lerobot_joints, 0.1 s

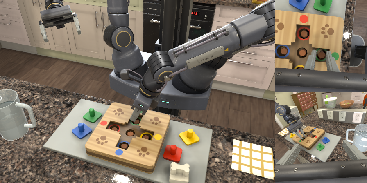R joints 41 -21 -19 122 51 85 68, 290 -318 256, 71 62 -34, 63 -77 -10, 110. L joints 14 37 50 108 -36 51 -35, 409 11 71, 1 -36 -93, -100 -4 0, 25. Torso joints 516. Camera 970 233 662, -73 -28 -63, -35 94 -1
{"right_j1.pos": 41.1, "right_j2.pos": -21.1, "right_j3.pos": -19.4, "right_j4.pos": 121.8, "right_j5.pos": 51.1, "right_j6.pos": 84.7, "right_j7.pos": 67.7, "right_grip.pos": 100, "left_j1.pos": 14.4, "left_j2.pos": 37.1, "left_j3.pos": 50.0, "left_j4.pos": 108.1, "left_j5.pos": -36.1, "left_j6.pos": 50.8, "left_j7.pos": -34.6, "left_grip.pos": 22, "t1.pos": 516.2}

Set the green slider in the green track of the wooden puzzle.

{"right_j1.pos": 41.1, "right_j2.pos": -21.1, "right_j3.pos": -19.4, "right_j4.pos": 121.8, "right_j5.pos": 51.1, "right_j6.pos": 84.8, "right_j7.pos": 67.7, "right_grip.pos": 100, "left_j1.pos": 9.9, "left_j2.pos": 36.1, "left_j3.pos": 48.1, "left_j4.pos": 107.5, "left_j5.pos": -36.0, "left_j6.pos": 49.8, "left_j7.pos": -27.2, "left_grip.pos": 31, "t1.pos": 516.1}
